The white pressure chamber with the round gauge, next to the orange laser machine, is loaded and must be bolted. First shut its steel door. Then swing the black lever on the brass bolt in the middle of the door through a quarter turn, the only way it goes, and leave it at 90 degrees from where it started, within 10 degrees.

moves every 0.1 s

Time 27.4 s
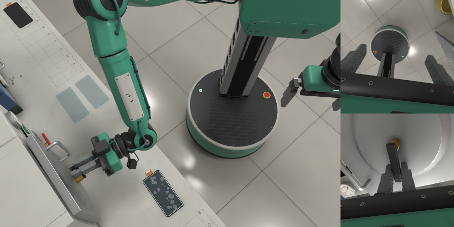C566 R429699296412504453546479414015e459625380 L580656326501600500400501509110e671616339

R504499497514500511500e502510492
R504499498511501509500e504507491
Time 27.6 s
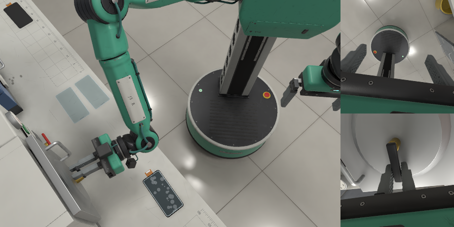C566 R430698295412502453547492412015e459626379 L580656326501600500400501509110e671616339

R502500500506501506500
hold
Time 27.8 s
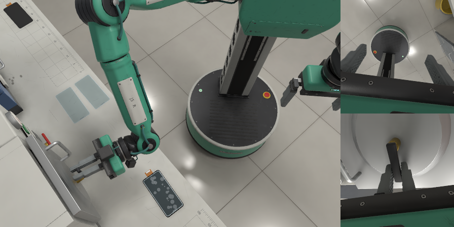C566 R431698294412500453547499412015e459626378 L580656326501600500400501509110e671616339

hold
hold
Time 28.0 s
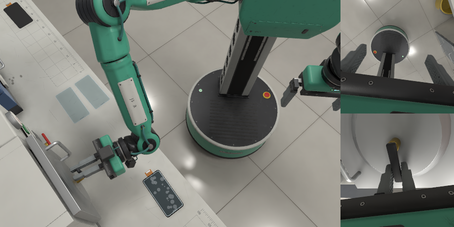C566 R431698294412500453547499412015e460626378 L580656326501600500400501509110e671616339

R500500502500500500512
hold
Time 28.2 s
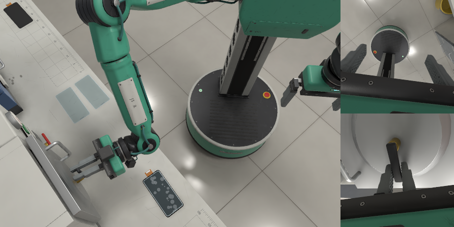C566 R431698295412500453547499412025e459627378 L580656326501600500400501509110e671616339

R501499502
hold
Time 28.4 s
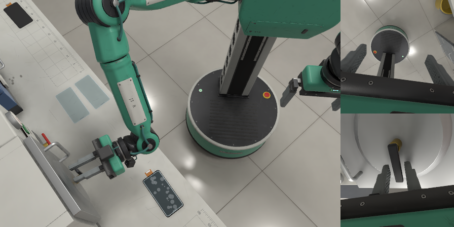C566 R430699295412500453547499412027e459627378 L580656326501600500400501509110e671616339

hold
R503498502
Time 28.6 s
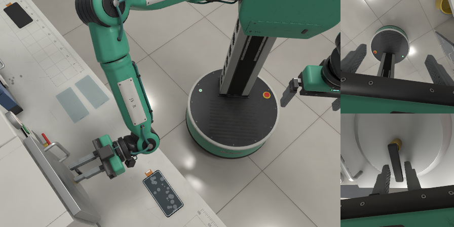C566 R431699295412500453547499412027e460626378 L580656326501600500400501509110e671616339

R505499504500500500505
R513499508
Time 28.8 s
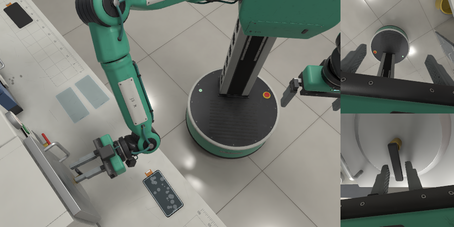C566 R431699295412500453547499412032e460626378 L580656326501600500400501509110e671616339

R522499513500500500518
R532498517
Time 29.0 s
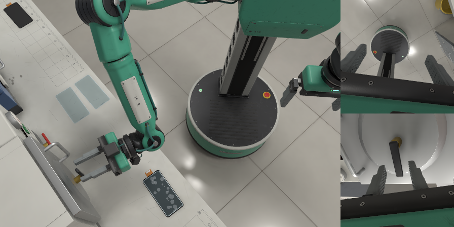C566 R436699298412500453547499412050e460626378 L580656326501600500400501509110e671616339

R537498520
R536498520
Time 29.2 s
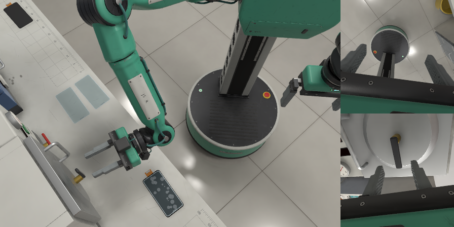C566 R443699302412500453547499412050e461625377 L580656326501600500400501509110e671616339

R531499518
R523499513
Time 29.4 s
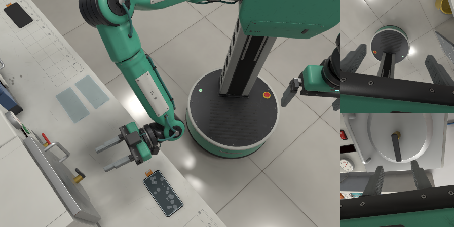C566 R450699305412500453547499412050e463624376 L580656326501600500400501509110e671616339

R515499508
R507499505
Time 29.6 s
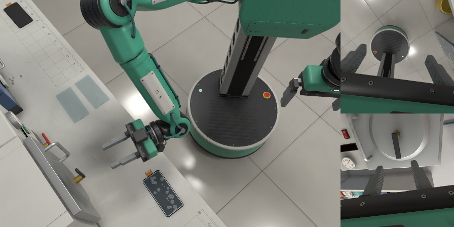C566 R453699307412500453547499412050e464624375 L580656326501600500400501509110e671616339

hold
hold
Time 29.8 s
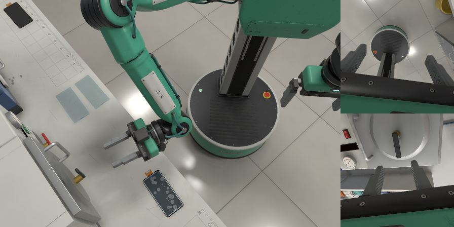C566 R454699307412500453547499412050e464624375 L580656326501600500400501509110e671616339

hold
hold
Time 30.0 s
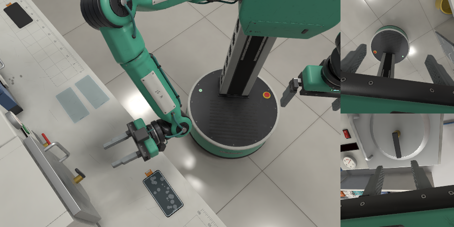C566 R454699307412500453547499412050e464624375 L580656326501600500400501509110e671616339

hold
hold
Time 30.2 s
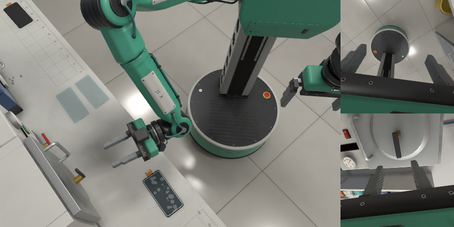C566 R454699307412500453547499412050e464624375 L580656326501600500400501509110e671616339

hold
hold
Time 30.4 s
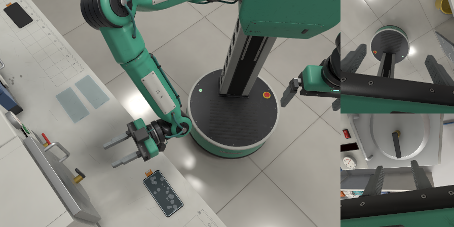C566 R454699307412500453547499412050e464624375 L580656326501600500400501509110e671616339

done
